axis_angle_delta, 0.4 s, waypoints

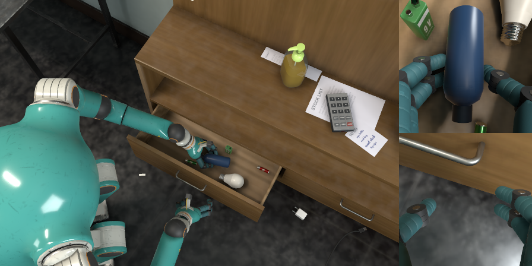R 482 -9 205, 39 50 -77, 90 -40 19, 70, tips 0 -44 145, 12 43 147, -12 43 147. L 580 174 128, 52 -29 -80, -41 -91 6, 35, tips 0 26 145, 12 -28 147, -12 -25 146. Camera 454 -391 1737, 6 40 -92, 98 -21 -3

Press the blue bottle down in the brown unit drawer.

right position: 0.0 0.0 0.0; gripper: 7.1; thumb: 0.0 0.0 0.0; index: 0.0 0.0 0.0; middle: 0.0 0.0 0.0
left position: 0.1 -0.1 -0.2; rotation: 0.01 -0.98 -0.22 0.1; gripper: 2.1; thumb: 0.0 -2.6 -1.1; index: 0.0 2.3 -0.7; middle: 0.0 2.0 -0.7
